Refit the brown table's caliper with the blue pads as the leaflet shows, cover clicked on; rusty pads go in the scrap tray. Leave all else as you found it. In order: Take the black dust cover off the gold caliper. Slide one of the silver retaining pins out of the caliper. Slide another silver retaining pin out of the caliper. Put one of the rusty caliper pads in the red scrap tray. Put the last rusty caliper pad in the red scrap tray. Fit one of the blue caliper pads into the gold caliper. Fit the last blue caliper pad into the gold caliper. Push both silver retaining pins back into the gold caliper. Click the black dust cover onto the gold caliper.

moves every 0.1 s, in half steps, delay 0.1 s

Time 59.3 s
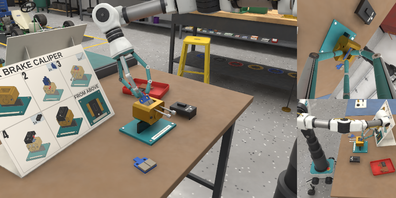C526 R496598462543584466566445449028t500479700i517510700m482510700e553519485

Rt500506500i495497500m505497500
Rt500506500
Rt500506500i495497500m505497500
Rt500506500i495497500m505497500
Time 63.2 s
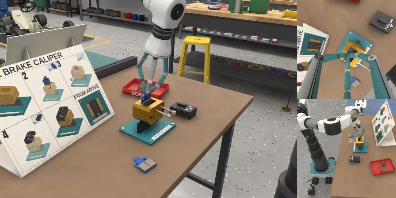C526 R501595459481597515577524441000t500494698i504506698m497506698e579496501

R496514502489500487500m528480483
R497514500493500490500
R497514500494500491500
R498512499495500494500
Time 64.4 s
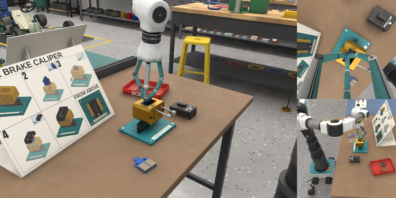C526 R500601459494600505579507439000t500494698i504505698m497505698e576501500

hold
hold
hold
hold
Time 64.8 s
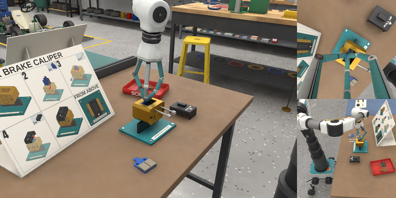C526 R500601459494600505579508439000t500494698i504505698m497505698e576501500

Rt500521491i475483486m524483486
R500492497t500509497i489493495m510493495
R500476497t500499500i501500500m499500500
R501458496500496500500t500499500i501501500m499501500
R499444487500484500500t500499500i501501500m499501500
R499444474500468500500t500499500i501501500m499501500
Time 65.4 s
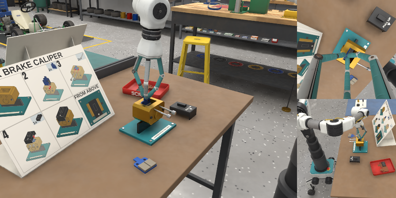C526 R500597459494600505579508440004t500492698i506507698m495507698e576500500

R494460458498442499500t500493500i506502500m494503500
R491480444500420497500t500486501i512505501m488505501
R491494434500404497500t500482501i517507501m483507501
R492498427500398497500t500481501i518509501m482508501e467508484
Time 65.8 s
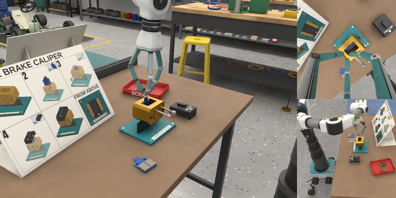C526 R499592452493600502595507468022t500482699i514510699m486510699e576498500

R494500426500396497500t500481500i517509500m483508500e467510484
R496500425500396497500t500486500i513507500m487507500e466510482
R497502426500394497500e464510478
R499502427501394498500
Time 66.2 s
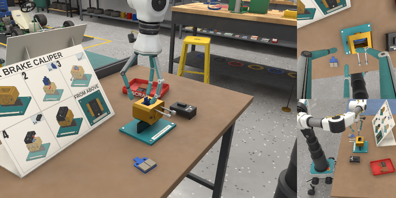C526 R498592441495600499597505525066t500460699i534520699m467520699e570499497

R502504427502394497500
R503500428502396497500m499500500
R505500429501396498500
R506502430501394498500
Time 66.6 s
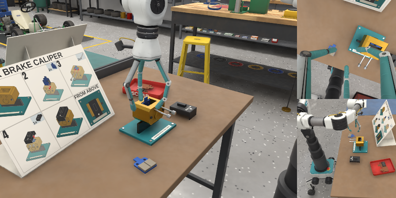C526 R499593430498600498567503574070t500458699i536521699m465521699e563500492

R509502434503394500500
R509502434503394500500e464502471
R510506435503394500500
R510514435503396500500
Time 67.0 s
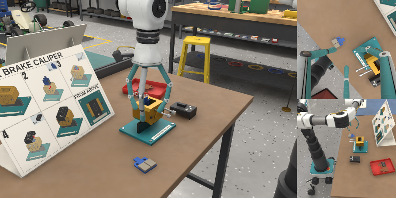C526 R500593419500600498514502599070t500458699i536521699m464521699e557502488

R510538435503396500500
R509562437502398501500
R507588443502410501500
R506604448500424500500
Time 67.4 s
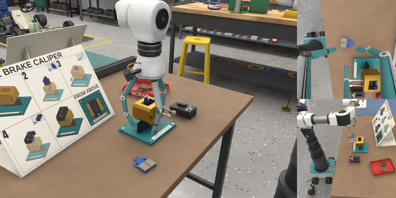C526 R502600410500600499458501591070t500458699i536521699m464521699e550505482

R505596459500444500500
R502574470500462500500
R502544484
R502520491499490502500
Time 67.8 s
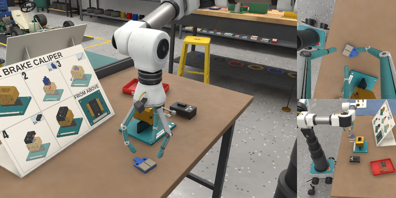C526 R502614404501600500432501574070t500458699i536521699m464521699e545514476

R501506496
hold
hold
hold
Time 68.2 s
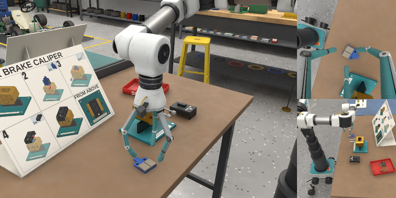C526 R502616403500600499430501572070t500458699i536521699m464521699e545516476

R500514497
R501528498502500501500
R500544500
R500550500
R500550500
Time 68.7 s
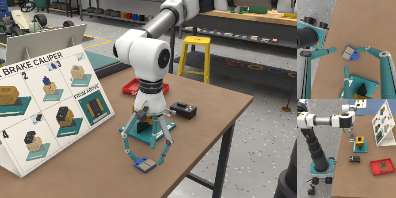C526 R502619403500600499430500572070t500458699i536521699m464521699e545518476

R500546500
R500530500
hold
hold
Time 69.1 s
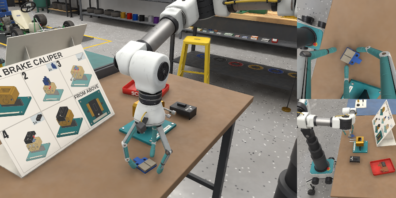C526 R502627404500600500430500572070t500458699i536521699m464521699e545522475

R501500496
hold
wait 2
Rt500486500i489494500m511494500
Rt500475500
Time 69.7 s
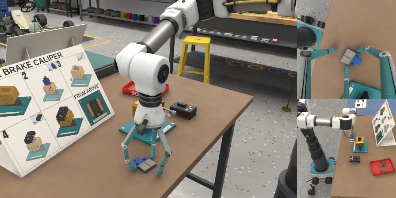C526 R502628404500600500430500572070t500458699i535521699m464520699e544523474

Rt500476500
Rt500483500i495497500m507496500
Rt500488500i492496499m510496499
Rt500489500i488495498m514495498
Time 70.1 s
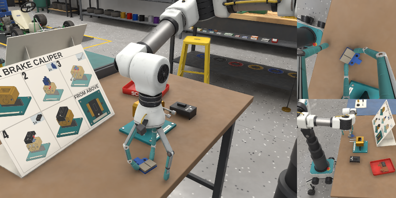C526 R502628404500600500430500572077t500430700i529516700m471515700e544523474

Rt500490500i485494497m516495497
Rt500491500i481495496m518496496
Rt500492500i478496495m520498495
hold
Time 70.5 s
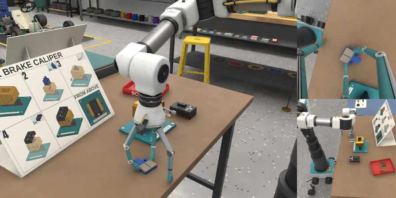C526 R502628404500600500430500572084t500416700i529513700m473513700e544523474

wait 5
R501500498
hold
hold
R501480498503500500500
R501456498
R500422497
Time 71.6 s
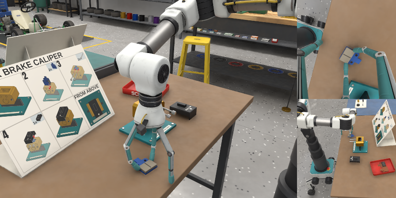C526 R502628404500600500430500572086t500413700i529513700m473513700e545522475

R502400501501504498500
R503386517500526500500
R506386536501552498500
R508398553500578500500
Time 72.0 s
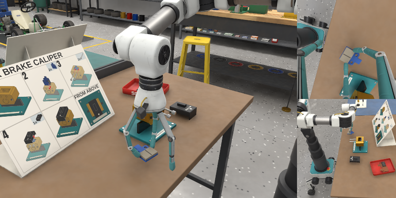C526 R502614404500600501433499574086t500413700i529513700m473513700e545515477

R513414564500594500500
R515426568500602500500e555456550
R515430568500606497500
R513432567501608498500
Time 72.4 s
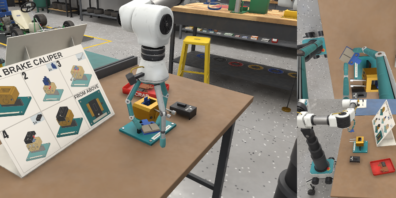C526 R504600414500600500474500596086t500413700i529513700m473513700e553506485

R513432567501608498500
R514436562503608500500e552456533
R512442561507608498500
R510456554515606493500
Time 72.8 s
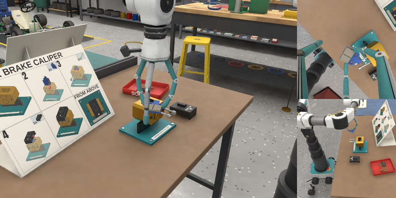C526 R506589425501600500533500595086t500413700i529513700m473513700e562500491

R503470550521606488500
R497486545527602480500
R491496546529602471500
R487502548528600466500
